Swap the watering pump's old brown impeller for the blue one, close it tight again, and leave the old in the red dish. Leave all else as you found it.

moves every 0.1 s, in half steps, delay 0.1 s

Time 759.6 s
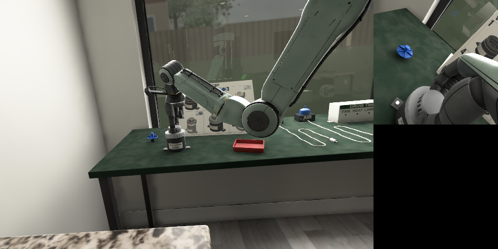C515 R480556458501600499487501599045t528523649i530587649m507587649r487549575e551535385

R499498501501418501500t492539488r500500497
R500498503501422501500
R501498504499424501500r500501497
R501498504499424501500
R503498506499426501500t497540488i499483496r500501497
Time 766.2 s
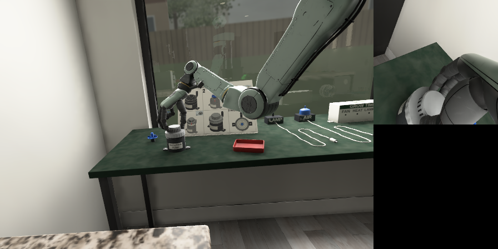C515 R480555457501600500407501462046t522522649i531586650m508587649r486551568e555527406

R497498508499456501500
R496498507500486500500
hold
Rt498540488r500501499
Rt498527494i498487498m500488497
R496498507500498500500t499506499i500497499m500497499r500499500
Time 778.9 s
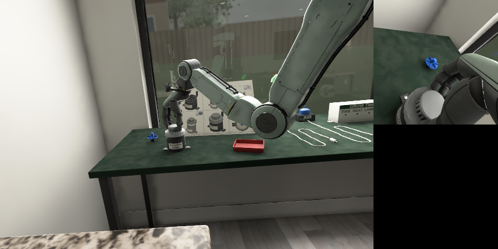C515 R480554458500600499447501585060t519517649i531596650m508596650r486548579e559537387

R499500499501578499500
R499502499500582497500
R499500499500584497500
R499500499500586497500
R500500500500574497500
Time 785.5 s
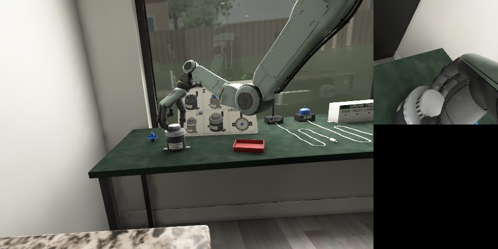C515 R480554458500600501409500458047t521521649i531587650m508587650r487548576e553524410

R500498500499496499500r500501497
Rr500501497
hold
R500492500500504500500r500501497
R500470500500514500500
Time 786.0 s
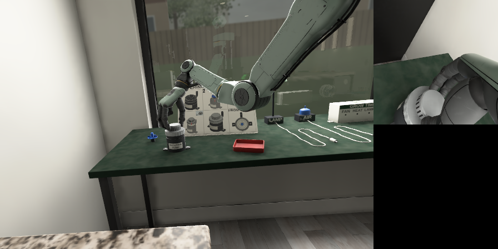C515 R480553458501600500415501448046t520521649i531587650m508587650r486549570e551522412

R496454496500524500500
R482450484500532500500t504540488r500502499
R466462472500536500500
R451486462500538500500
R444508455500538500500
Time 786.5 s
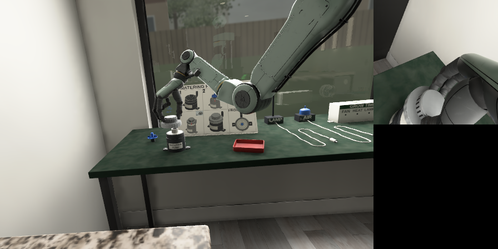C515 R476543455501600500405501470046t520521649i532587650m508587650r486552568e551524409

R444518455500536500500
R445526456501536501500
R448534459501538501500
R452542463501538501500
R462554470501536501500
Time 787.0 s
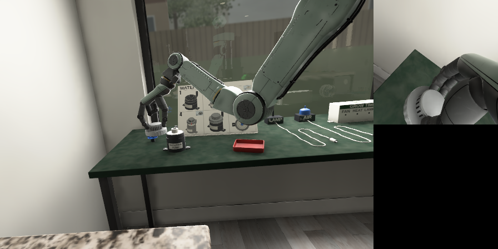C515 R461548443501600500400501506046t520521649i532587650m508587650r486552568e548529396

R472564477501536501500
R484572487501536501500
R494568494501534501500
R499554499501528501500
R500540500500520500500
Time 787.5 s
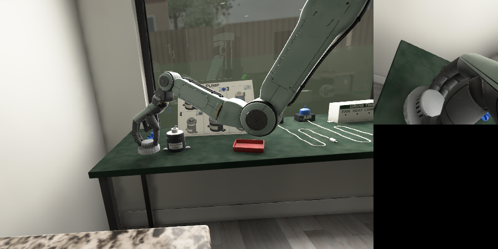C515 R454563438501600499407501537046t520521649i532587650m508587650r486552568e551535385

R500528500500512500500
R501520499501508501500
R501510499
hold
hold
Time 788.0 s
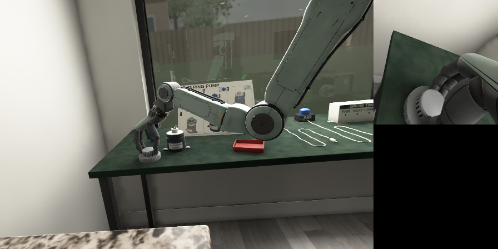C515 R454572438500600500414500550046t520522649i532587650m508587650r486552568e552536382

Rt504535491i497482496m499483494
Rt502515498i499493499m500493498
Rt500499500i501500500m501500500
Ri501500500m500501500
Ri500501500
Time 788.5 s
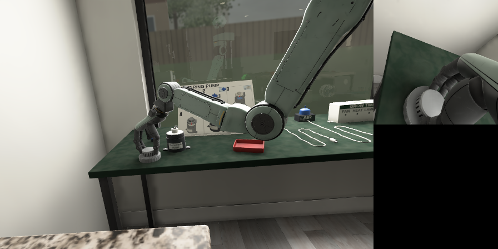C515 R454572438500600500413500550050t520519649i532588650m509588650r486552568e552536382

Rt500501500m500501500
Rt500499500i499502500m500502500
Rt500496500i499506500m500506500r500499502
Rt499493499i499511499m500509499r500498506
Rt499492500i499511500m500510500r500499506
Rt500496500i500506500m500506500r500499507
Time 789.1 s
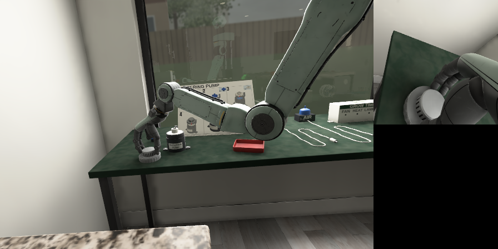C515 R454572438500600500413500550064t520514648i531597650m508596650r487550572e552536382

Rr500499506
R500498500r500498505
R500488500500502500500
R501476501500504500500
R501466501499510504500
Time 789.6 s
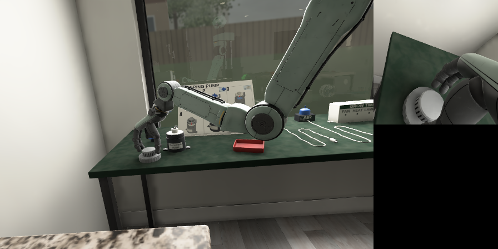C515 R454571438500600500414500551071t520511649i531601650m508600650r487548579e552536382

R501458501496516510500
R503454500494520511500
R503456500494522511500
R500472500496514507500
R500490500
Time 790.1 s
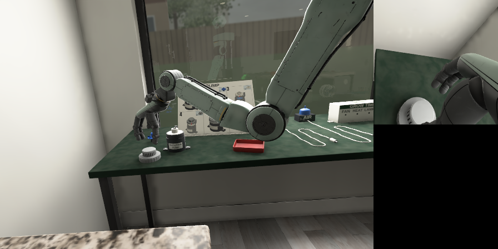C515 R454560438491600497423495563071t520511649i531601650m508600650r487548579e553537382

hold
hold
hold
Rt500496501i498506501m499489496
Rt500488501i494514501m498472483
Rt500481500i492516500m499456457
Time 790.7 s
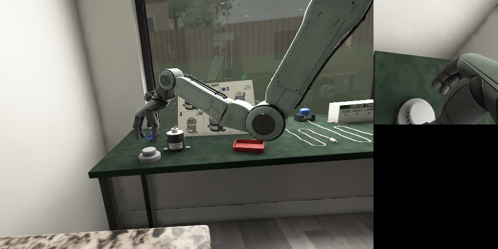C515 R454559438490599496424495565071t520510649i531603650m508598649r487548579e553536382

Rt500481498i493514498m500466449
Ri494510498m501483465
Rm501496486
Ri498503499m501499493
hold
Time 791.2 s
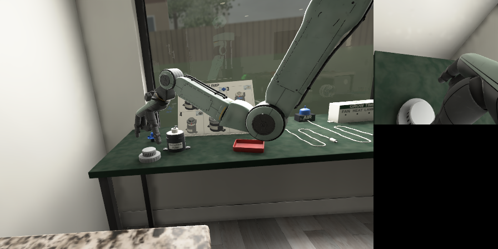C515 R454559438490599496424495565081t520488648i520624649m507553595r487548579e553536382

hold
hold
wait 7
R516494507497514508500t500507501i500491501
R530490516496528516500t500511501i500488501
R535490518494530517500t500512501i500487501
